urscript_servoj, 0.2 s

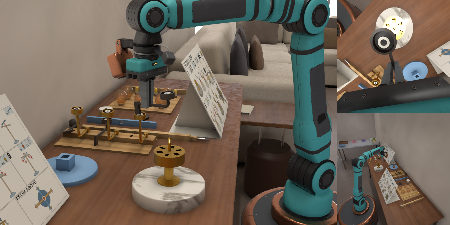R joints -57 9 84 0 87 66, 441 577 225, 0 -1 -100, 16 99 -1, 7. Base. Camera -48 1437 537, 42 -85 -32, -89 -45 2
servoj([-0.9900, 0.1581, 1.4728, -0.0077, 1.5110, 1.1504])
rq_move(239)
set_base([0.000, 0.000, 0.0000])

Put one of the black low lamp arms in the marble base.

servoj([-1.0816, 0.1942, 1.4286, -0.0417, 1.5554, 1.7404])
rq_move(255)
set_base([0.000, 0.000, 0.0001])
